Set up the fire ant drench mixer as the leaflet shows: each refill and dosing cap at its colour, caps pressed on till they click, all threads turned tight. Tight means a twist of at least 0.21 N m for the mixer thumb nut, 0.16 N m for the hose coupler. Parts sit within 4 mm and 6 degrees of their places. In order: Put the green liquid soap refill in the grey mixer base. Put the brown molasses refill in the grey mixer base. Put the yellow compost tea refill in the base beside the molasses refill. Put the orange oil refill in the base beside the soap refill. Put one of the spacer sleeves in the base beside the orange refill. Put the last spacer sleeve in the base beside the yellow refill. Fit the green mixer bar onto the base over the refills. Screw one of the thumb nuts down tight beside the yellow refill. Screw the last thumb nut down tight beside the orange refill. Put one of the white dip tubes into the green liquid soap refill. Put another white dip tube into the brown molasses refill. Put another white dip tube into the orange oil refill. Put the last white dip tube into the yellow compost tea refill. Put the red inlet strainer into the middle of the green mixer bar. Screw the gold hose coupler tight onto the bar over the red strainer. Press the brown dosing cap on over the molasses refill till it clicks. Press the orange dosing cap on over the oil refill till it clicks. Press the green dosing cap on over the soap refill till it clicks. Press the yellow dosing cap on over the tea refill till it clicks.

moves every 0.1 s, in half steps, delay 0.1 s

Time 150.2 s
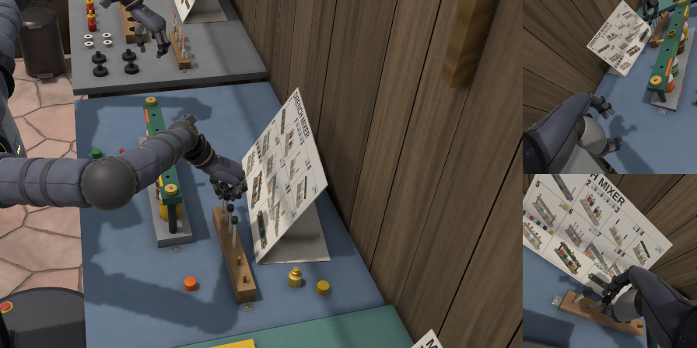C540 R491744519500600500599500512011t515533625i524558626m506560625r490540566l479539559e442671443 L427719653500600500408500539043t515482624i524424625m506424625r490460566l479461559e328684660

Rm500494500
Rt501508498i499495499m500499499
Rt501513496i499493498m500499498r500501498l500501498
R500496500m500499498r500500497l501500497
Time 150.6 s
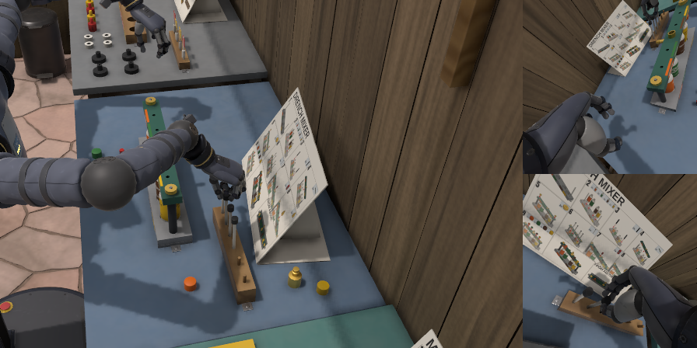C540 R491744519500600500599500512011t515531625i524557626m506557626r490540566l479539559e442671443 L427719653500600500408500539043t515482624i524424625m506424625r490460566l479461559e328684660

R500476500i499494498m500497498l501500497
R500452500t501510497m500496498r500500497l500500498
R498436499i499493498r500500497l500500498
R497426498
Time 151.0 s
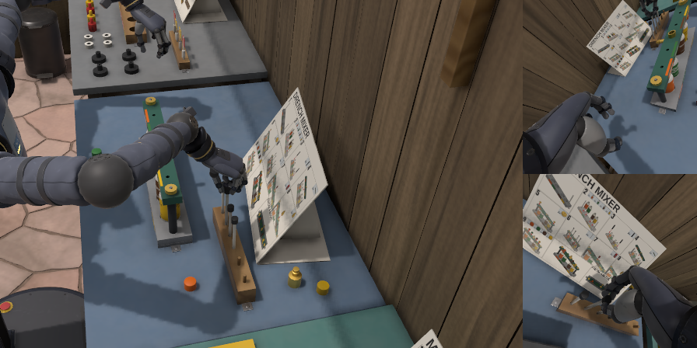C540 R491737519500600500599500512009t514534624i524557626m506558625r491540562l479539556e441669442 L427719653500600500408500539043t515482624i524424625m506424625r490460566l479461559e328684660

R487414502500496500500r499500497l501501498e481462493
R470406508500494500500e476454493
R442406517499490502500t502511497r500501497l500501498e473454494
R415414527499486502500
